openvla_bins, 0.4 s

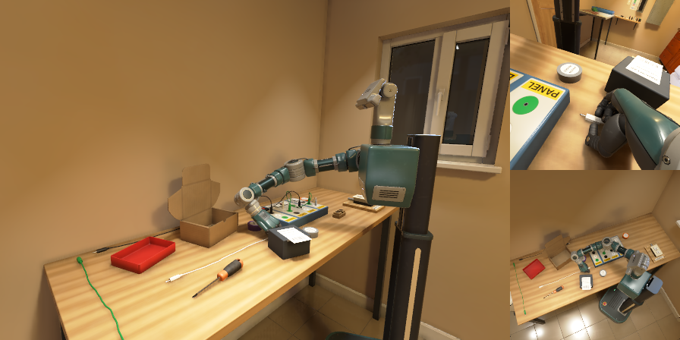R 91 288 1087, 28 85 44, 71 13 -69, 6, tips 18 31 105, 18 62 107, 6 43 73, -10 40 65, -21 39 59. Base. Camera 453, 2 -99 -16

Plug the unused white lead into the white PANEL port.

128 124 127 128 128 128 0 129 139 123 130 118 123 128 128 126 128 128 126 128 128 127 128 128 128
